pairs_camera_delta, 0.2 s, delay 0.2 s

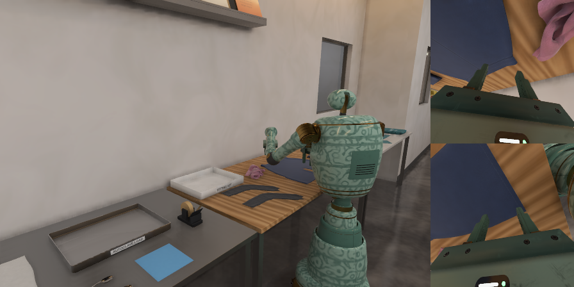R 668 139 1965, 0 97 23, 39 21 -90, 60. L 441 79 2188, 8 79 61, -99 0 13, 60. Base. Camera 706, -1 -98 -22

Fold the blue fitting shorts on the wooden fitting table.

R: position x=-11 y=+10 z=-11 rotation rx=-0.1 ry=-4.0 rz=-0.9 | L: position x=-3 y=+6 z=+21 rotation rx=-0.4 ry=+3.0 rz=+1.0 | base forward=+0 left=+0 turn_left=+0.0
